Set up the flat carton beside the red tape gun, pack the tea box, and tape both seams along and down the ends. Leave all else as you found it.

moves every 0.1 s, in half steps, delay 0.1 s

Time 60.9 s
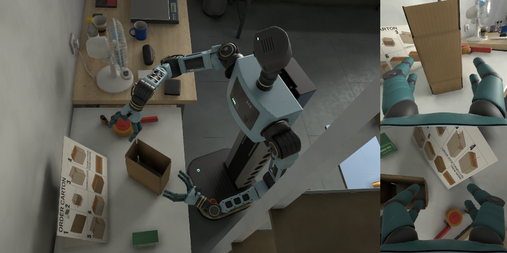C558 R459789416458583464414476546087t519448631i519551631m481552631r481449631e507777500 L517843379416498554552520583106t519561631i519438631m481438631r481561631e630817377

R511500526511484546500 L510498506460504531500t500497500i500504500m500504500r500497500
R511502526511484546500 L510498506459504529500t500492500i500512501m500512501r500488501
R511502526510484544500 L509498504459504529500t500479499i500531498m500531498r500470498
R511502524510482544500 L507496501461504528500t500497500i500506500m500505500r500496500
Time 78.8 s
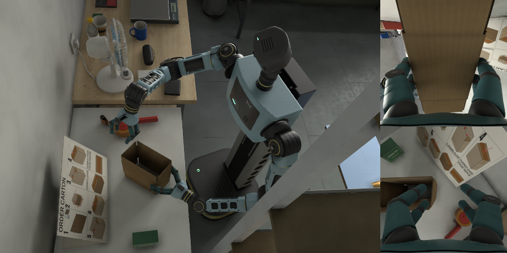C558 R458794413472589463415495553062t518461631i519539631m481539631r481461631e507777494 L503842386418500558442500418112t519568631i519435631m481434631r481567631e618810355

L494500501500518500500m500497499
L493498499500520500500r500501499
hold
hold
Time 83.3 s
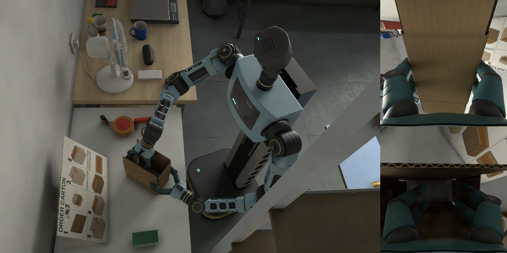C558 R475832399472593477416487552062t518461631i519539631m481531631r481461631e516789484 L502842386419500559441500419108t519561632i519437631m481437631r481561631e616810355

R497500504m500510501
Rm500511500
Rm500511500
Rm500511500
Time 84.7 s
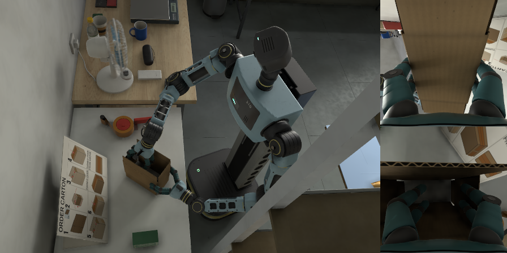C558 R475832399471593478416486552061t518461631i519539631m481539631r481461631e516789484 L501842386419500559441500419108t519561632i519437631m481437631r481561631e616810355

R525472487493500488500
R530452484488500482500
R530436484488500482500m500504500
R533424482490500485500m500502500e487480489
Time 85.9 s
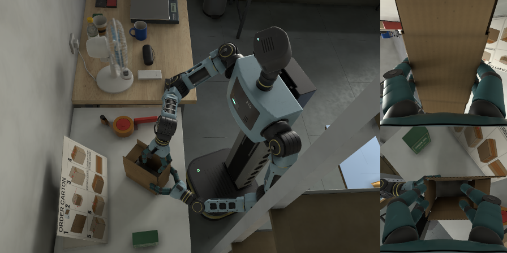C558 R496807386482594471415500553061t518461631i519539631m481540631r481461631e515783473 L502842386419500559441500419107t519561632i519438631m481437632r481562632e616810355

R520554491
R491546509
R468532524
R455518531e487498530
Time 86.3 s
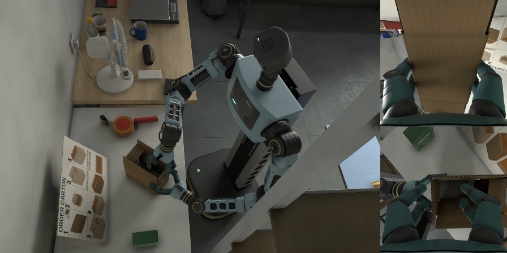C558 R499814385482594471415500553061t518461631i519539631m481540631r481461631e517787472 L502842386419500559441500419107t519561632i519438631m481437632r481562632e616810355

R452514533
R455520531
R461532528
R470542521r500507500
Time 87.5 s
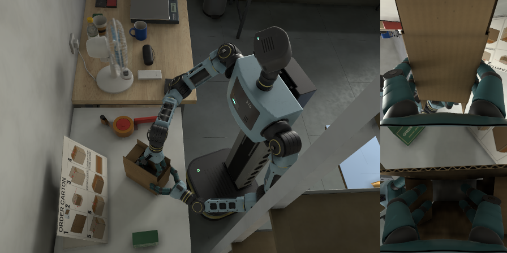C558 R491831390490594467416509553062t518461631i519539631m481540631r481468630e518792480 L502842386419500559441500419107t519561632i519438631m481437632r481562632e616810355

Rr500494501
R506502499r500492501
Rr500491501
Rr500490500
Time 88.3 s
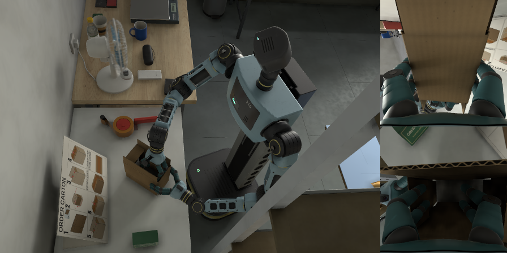C558 R492832388493593464416513553062t518461631i519539631m481540631r481463631e519793480 L502842386419499559441500419107t519561632i519438631m481437632r481562632e616810355

Rr500491499
hold
Rr500491499
hold
hold
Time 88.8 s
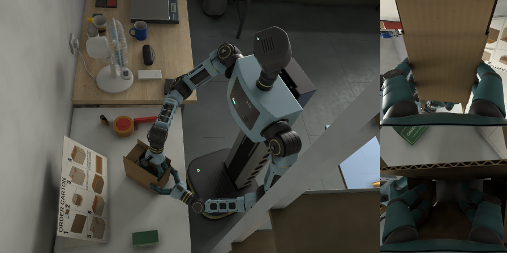C558 R492832389492593464416513553062t518461631i519539631m481540631r481461631e519793480 L502842386419499559441500419107t519561632i519438631m481437632r481562632e616810355

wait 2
R501496502
R490486507504500507500
R479472516508500511500
R472452520512500518500r500494500
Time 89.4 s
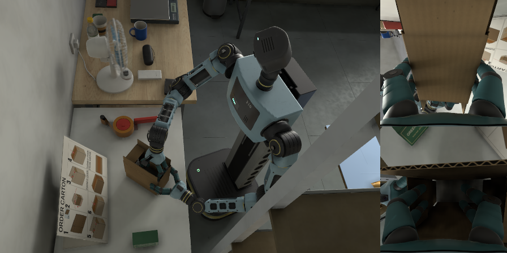C558 R492832389492593465416513553062t518461631i519539631m481540631r481459631e519793480 L502842386419499559441500419107t519561632i519438631m481437632r481562632e616810355

R474434519512500518500r500496500
R488412516509500516500r500498500
R503394514r500501500e474460494
R523392531r500505500
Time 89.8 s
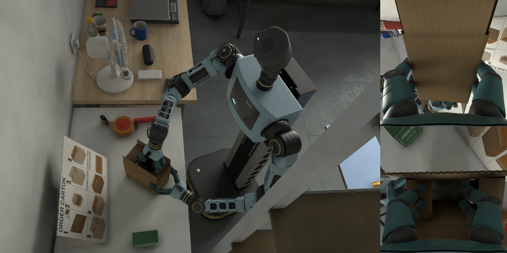C558 R488823391483594470415502553062t518461631i519539631m481540631r481455631e516789480 L502842386419500559441500419107t519561632i519438631m481437632r481562632e616810355

R536404551r500506500
R542436561502500499500
R539468565
R546496573
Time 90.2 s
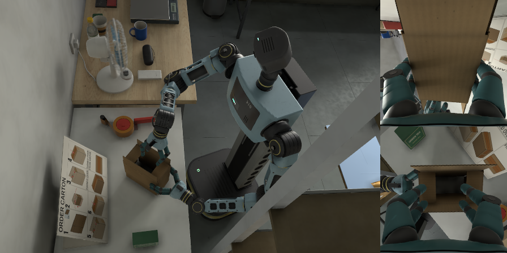C558 R492807397481594470415500553062t518461631i519539631m481540631r481459631e513786483 L502842386419500559441500419107t519561632i519438631m481437632r481562632e616810355

R550514580
R545532571
R532546551
R515554524
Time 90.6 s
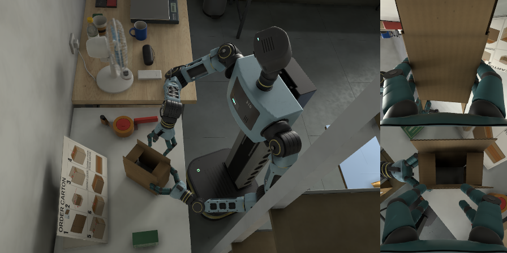C558 R499808409481594470415500553062t518461631i519539631m481540631r481460631e514790494 L502842386419500559441500419107t519561632i519438631m481437632r481562631e616810355

R500550500
R486534478 Lt500488503r500486503
R476518460
R472512452
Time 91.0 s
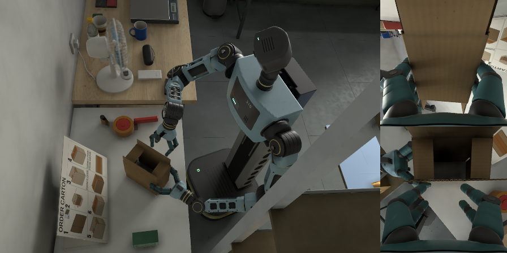C558 R500816411482594471415500553062t518461631i519539631m481540631r481460631e517793497 L502842386419500559441500419107t519561632i519438631m481437632r481562631e616810355

R468512449e492486456
R468512449e492484456 Li500518504m500519504
R468510449
R468506449 Li500516504m500517503
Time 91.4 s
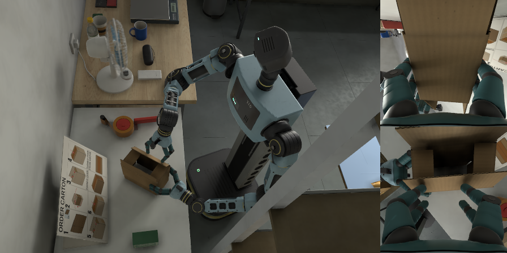C558 R496818403483594471415500552062t517461631i519539631m481540631r481460631e516791490 L501842386419500558442501419108t519563631i519439632m481439632r481564631e616810355

R470506453t502500501
R476512463
R484518475
Rt500501500
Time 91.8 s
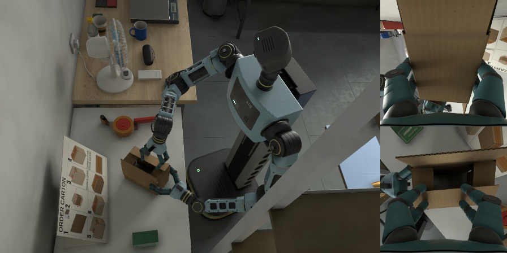C558 R491819395483594471415500552062t519461631i519539631m481540631r481460631e515789483 L501842386419500558442500419108t519563631i519439632m481439632r481563631e616810355

R494510494
R499482498r500501501
R498452496
R487426480
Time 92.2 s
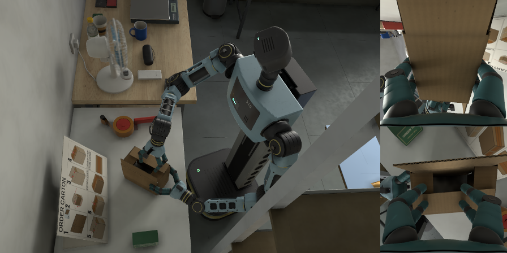C558 R490820393483594471415500552062t519461631i519539631m481539631r481460630e515788481 L501842386419500558442500419108t519563631i519439632m481439632r481563631e616810355

R476414459t499500500r500501501
R468432445
R464458438 L503498501500500500500
R462480438
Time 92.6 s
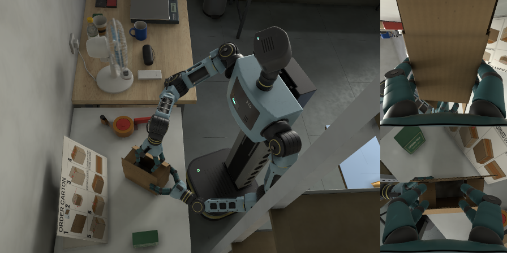C558 R486808388482594471415500553061t519461631i519539631m481539631r481461631e514782474 L502842386419500558442500419108t519563631i519438632m481439632r481563631e616810355

R462492441
R469510451r500499500 L501500502
R477528462
R485542476
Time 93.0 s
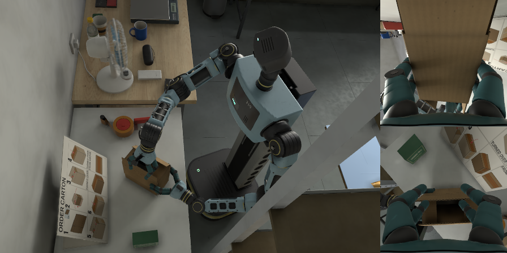C558 R480806378483594472415500553061t518461631i519539631m481539631r481461632e515774463 L502842386419500558442500419108t519562631i519438632m481438632r481563631e616810355

R493546490
R507534512
R521520534e488532541
R528510548
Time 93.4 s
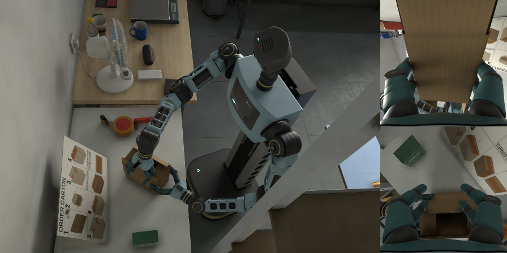C558 R478813375482594472415500553061t518461631i519539631m481539631r481461632e517775460 L502842386419500558442500419108t519562631i519438632m481438632r481563631e616810355

R530510552
R528520548m500500501r500500499
R525530543
R521538534
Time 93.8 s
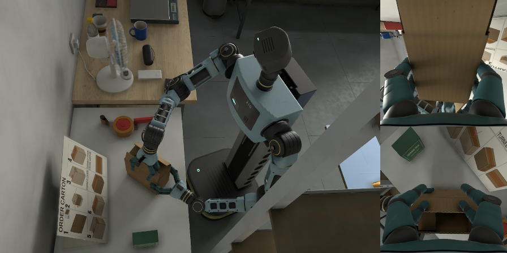C558 R483814382481594471415500553061t518461631i519539631m481539631r481460631e515781469 L502842386419500559441500419108t519561632i519437631m481437631r481561631e616810355

R516542525r500501500
R509534518
R506518511
R502490504
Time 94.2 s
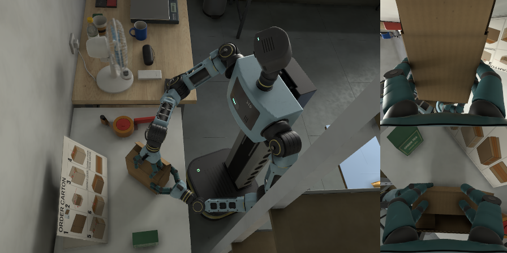C558 R485819386482594470416500554061t518461631i519539631m481539631r481460631e516785474 L502842386419500559441500419108t519560632i519436631m481437631r481560632e616810355

R497462504i500499500
R492430515t500507499i500489499m500489499r500512500
R485412535t500517497i500474495m500474495r500527496
R470414566t500527493i500461487m500460487r500540488
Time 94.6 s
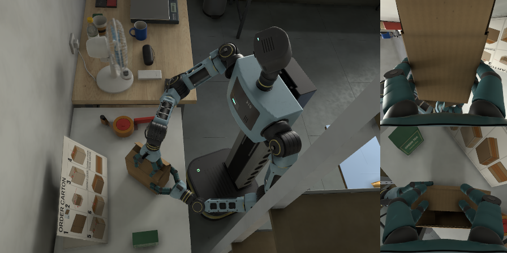C558 R485815387482594471415500553058t518462631i519537631m481538631r481462631e515784474 L502842386419500559441500419108t519560632i519436631m481437631r481560632e616810355

R457430589t500496501i500506501m500506501r500494501e471480561
R453448594m500518503r500482503
R458464582
R474478553
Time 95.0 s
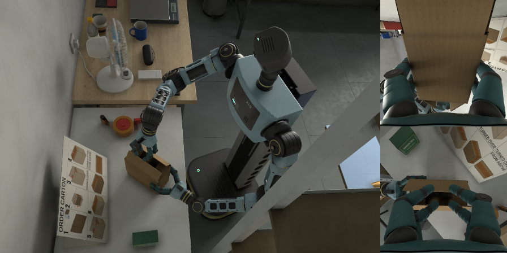C558 R479803398481594471415500553037t518471631i519524629m481524630r481476630e511781482 L502842386419500559441500419108t519560632i519436631m481437631r481560632e616810355

R487490527 Lm500521505
hold
hold
hold
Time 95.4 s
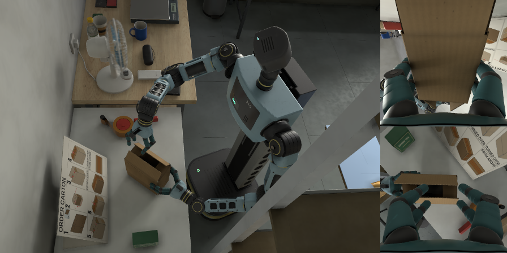C558 R476800405482594471415500553055t518464631i519535631m481535631r481465631e509780486 L502842386419500559441500419108t519560632i519436631m481437631r481560632e616810355

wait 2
R501500511500492504500t500503500i500495500m500495500r500505500
R500502521500484509500t500510498i500485498m500485498r500515498
R500504534501472515500t500504499i500494499m500494499r500506499
R499506541501464520500t500499500i500502500m500502500r500498500
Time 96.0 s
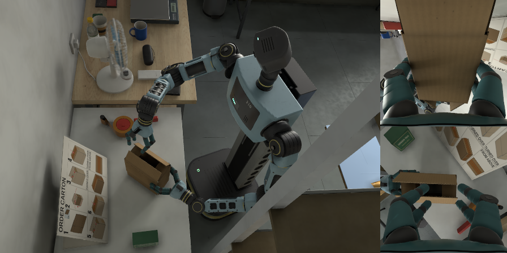C558 R476801406481594471413498550047t518468631i519531631m481531631r481469631e509780488 L502842386419500559441500419108t519560632i519436631m481437631r481560632e616810355

R499508548502458521500
R498510551502456521500
R498508551502456521500
R498508551503456523500
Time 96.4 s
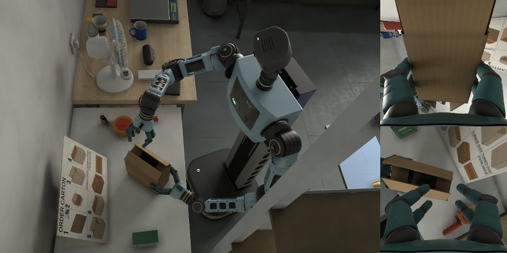C558 R475802413477591467406487530049t518467631i519532631m481532631r481468631e509782498 L502842386419500559441500419108t519560632i519436631m481437631r481560632e616810355

R498508551503456523500
R501508552505456522500
R499506553508456523500
R498504551511456524500
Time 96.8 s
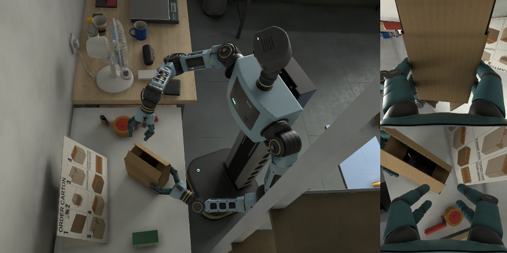C558 R474803421474589462404474506050t518467631i519533631m481533631r481467631e511783509 L502842386419500559441500419108t519560632i519436631m481437631r481560632e616810355

R498504551513456525500
R498504551515458524500
R500502550515460524500
R500500550518460525500
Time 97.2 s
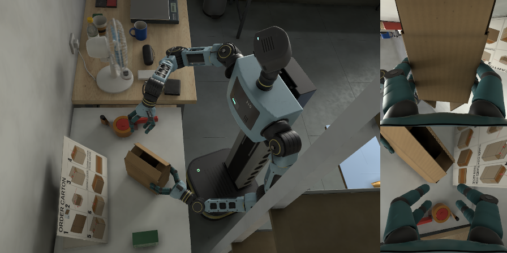C558 R474804429471587461410462481050t518467631i519533631m481533631r481467631e513781519 L502842386419500559441500419108t519560632i519436631m481437631r481560632e616810355

R500500550519462526500
R499500548520462525500
R499500548520462525500
R499500548522462524500
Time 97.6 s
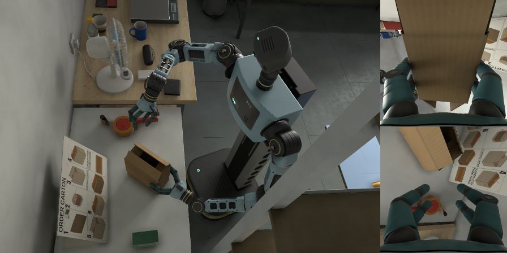C558 R473804437467587463423452458050t518467631i519533631m481533631r481467631e515778527 L502842386419500559441500419108t519560632i519436631m481437631r481560632e616810355

R499502548522462524500
R500504550522462524500
R500510550522460520500
R498516551523460517500
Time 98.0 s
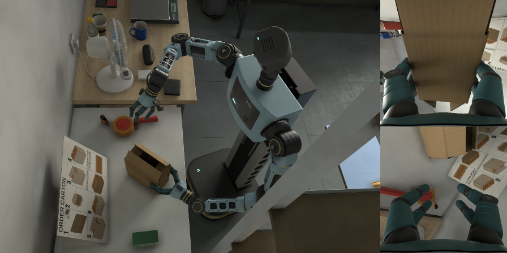C558 R473804445462586466441449437050t518467631i519533631m481533631r481467631e518774535 L502842386419500559441500419108t519560632i519436631m481437631r481560632e616810355

R498524551523458513500
R498532551524458507500
R498542551526458502500
R497550549526458497500
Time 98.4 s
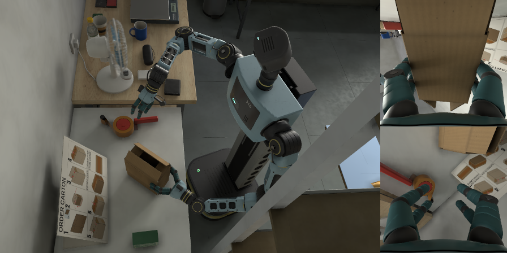C558 R472808454463587468463454419050t518467631i519533631m481533631r481467631e522770541 L502842386419500559441500419108t519560632i519436631m481437631r481560632e616810355

R496556548526458493500
R496562548528460489500
R497568545528460485500
R498570542529462482500
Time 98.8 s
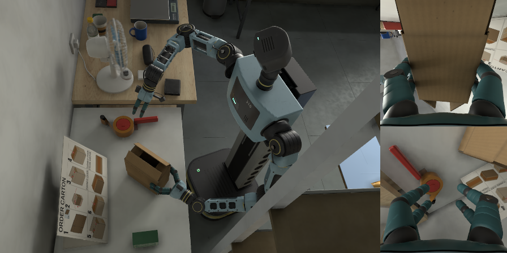C558 R471817462472592473482467407050t518467631i519533631m481533631r481467631e523769543 L502842386419500559441500419108t519560632i519436631m481437631r481560632e616810355

R497572540528462480500
R497572540529464482500e483518473
R497574540529464482500e481518469
R498572539529464482500e480518467
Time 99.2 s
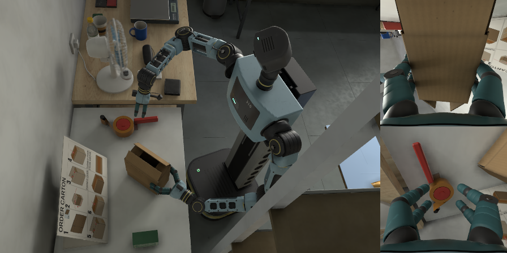C558 R471829469487598484501484401050t518467631i519533631m481533631r481467631e522772541 L502842386419500559441500419108t519560632i519436631m481437631r481560632e616810355

R498562535525468484500
R499550528520474487500
R500530516514484492500
R500516509
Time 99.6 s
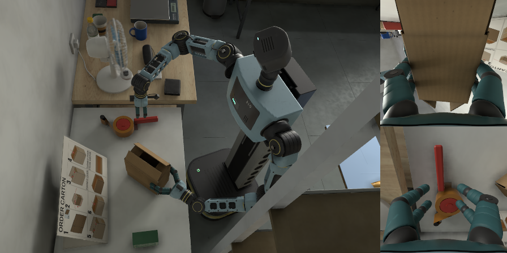C558 R471840475498600496518497402050t518467631i519533631m481533631r481467631e519774536 L502842386419500559441500419108t519560632i519436631m481437631r481560632e616810355

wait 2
R503498501
hold
Lm499522504r500488503
hold
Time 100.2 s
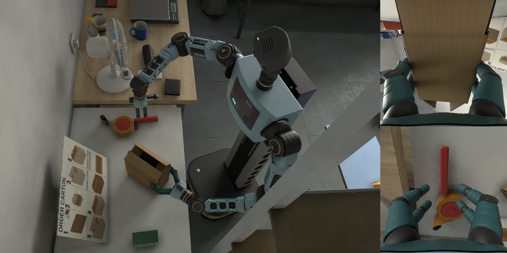C558 R470842476500600500522500402050t518467631i519533631m481533631r481467631e518775535 L502842386419500559441500419108t519560632i519436631m481437631r481560632e616810355

R502510499
R502528499
R502554499
R504578500
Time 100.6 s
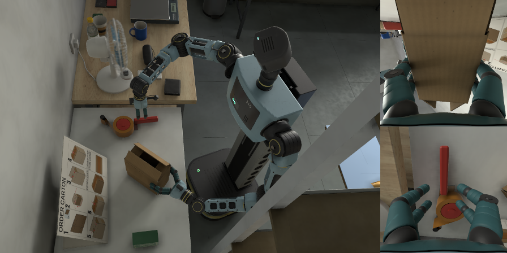C558 R470844476500600500522500402050t518467631i519533631m481533631r481467631e519776534 L502842386419500558442500419108t519560632i519437631m481437631r481561631e616810355

R504590500500498500500
R504586500
R502572499
R503556501
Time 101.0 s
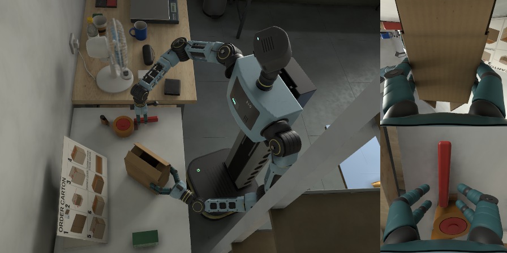C558 R471858476501600500522500403050t518467631i519533631m481533631r481467631e519781531 L502842386419500558442500419108t519560632i519437631m481437631r481561631e616810355

R502536499
R501520502
hold
hold
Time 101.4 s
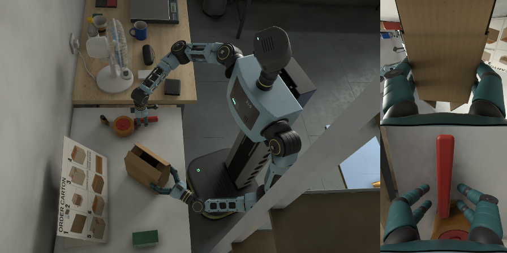C558 R471864476500600500522500403050t518467631i519533631m481533631r481467631e519783529 L502842386419500558442500419108t519560632i519437631m481437631r481561631e616810355

Rt500505500i500495500m500495500r500505500
R502498499
Rt500505500i500495500
Rt500505500i500495500m500495500r500505500
